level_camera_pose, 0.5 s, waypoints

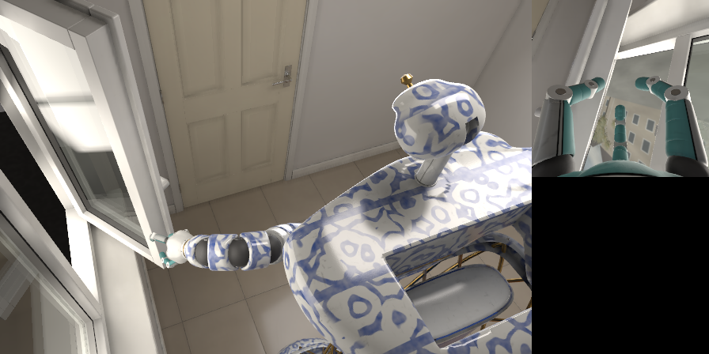R -257 1097 600, -65 63 44, -64 -13 -76, 50, tips 0 -33 146, 29 17 147, -29 16 147. Camera 2490, 4 79 62, 100 -5 0
R436774400435563544436487424050t500500500i500500500m500500500

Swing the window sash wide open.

R415778391450567555425499434050i499499500
